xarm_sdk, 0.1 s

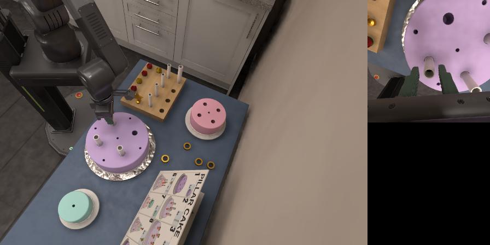R 275 -341 148, 0 0 -100, 0 -100 0, 33. Base. Camera 427 -753 869, 14 46 -88, 99 -9 11
arm.set_servo_cartesian([274.8, -341.3, 147.5, -180.0, 0.0, 0.0])
arm.set_gripper_position(258)
base.move(0.0, 0.0, 0.0)

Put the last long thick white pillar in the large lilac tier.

arm.set_servo_cartesian([278.6, -338.1, 188.0, -180.0, 0.0, 0.0])
base.move(0.1, 0.2, 0.0)
